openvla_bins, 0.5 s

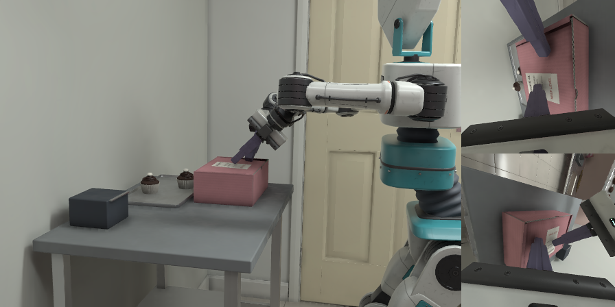R 63 13 1777, -35 75 -56, -16 -63 -76, 0. L 17 18 1692, -70 66 29, 68 74 -4, 0. Base. Camera 418, 1 -99 -17

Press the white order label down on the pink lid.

128 128 128 128 128 128 0 148 140 125 128 128 128 0 128 128 128
